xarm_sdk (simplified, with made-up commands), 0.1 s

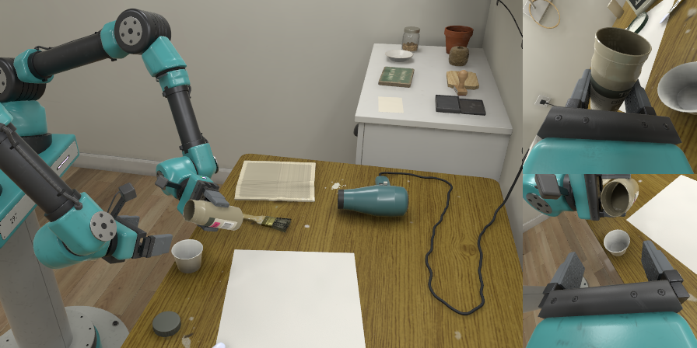R 557 -328 139, 50 74 -45, 83 -56 0, 92. L 674 -223 118, 65 -76 -6, -41 -28 -87, 51. Camera 879 -1127 758, -9 86 -51, 100 9 -3
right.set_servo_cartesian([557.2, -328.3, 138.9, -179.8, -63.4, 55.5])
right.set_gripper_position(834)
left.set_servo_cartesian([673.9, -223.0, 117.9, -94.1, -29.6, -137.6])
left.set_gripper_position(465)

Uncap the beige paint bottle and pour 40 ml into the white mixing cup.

right.set_servo_cartesian([557.2, -328.3, 138.7, -179.7, -63.4, 55.5])
left.set_servo_cartesian([673.7, -222.3, 106.3, -92.8, -22.7, -138.2])
left.set_gripper_position(400)
